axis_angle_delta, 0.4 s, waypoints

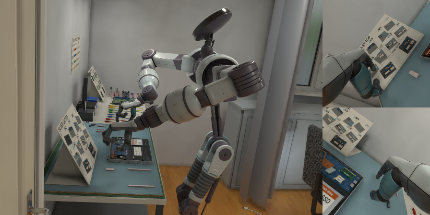R 507 -123 113, 22 5 -97, 96 15 23, 28, tips 21 24 153, 22 93 154, 8 54 92. L 560 455 168, 37 17 -91, -89 33 -30, 16, tips 24 -32 133, 26 -84 135, 9 -54 93. Base. Camera 535 1868 751, -13 -96 -25, -99 10 11

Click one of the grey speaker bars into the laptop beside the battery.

right position: 4.0 -9.5 -1.0; rotation: -0.28 0.82 0.50 9.4; gripper: 2.1; thumb: 0.0 0.2 0.0; index: 0.0 -0.3 0.0; middle: 0.1 0.0 0.1
left position: 0.0 0.0 -0.1; rotation: -0.92 -0.36 0.15 0.6; gripper: 1.7; thumb: 0.0 0.0 0.0; middle: 0.0 0.0 0.0
base: 0.0 0.0 0.0
